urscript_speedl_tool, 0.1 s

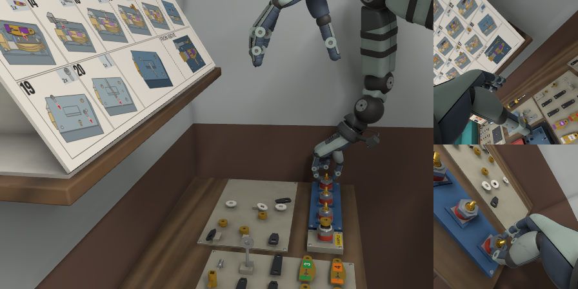R 258 473 999, 0 100 0, -99 0 15, 14, tips 13 21 104, 13 59 105, 6 37 59, -9 34 53. L 99 87 559, 0 100 0, 100 0 -9, 81, tips 13 10 103, 18 -89 104, 3 -89 105, -11 -90 102. Base. Camera 1320, -2 34 94, 100 6 0

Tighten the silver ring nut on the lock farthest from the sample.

speedl(in_tool([0.000, 0.000, 0.000, 0.00, 0.01, 0.65]), a=5) # right
rq_move(255) # right
set_thumb([0.000, 0.000, 0.000]) # right
set_index([0.000, 0.000, 0.000]) # right
set_middle([0.000, 0.000, 0.000]) # right
set_ring([0.000, 0.000, 0.000]) # right
speedl(in_tool([-0.003, 0.000, 0.000, 0.00, 0.00, 0.00]), a=5) # left
rq_move(0) # left
set_thumb([0.000, 0.000, 0.000]) # left
set_index([0.000, 0.000, 0.000]) # left
set_middle([0.000, 0.000, 0.000]) # left
set_ring([0.000, 0.000, 0.000]) # left
set_base([0.000, 0.000, 0.00])
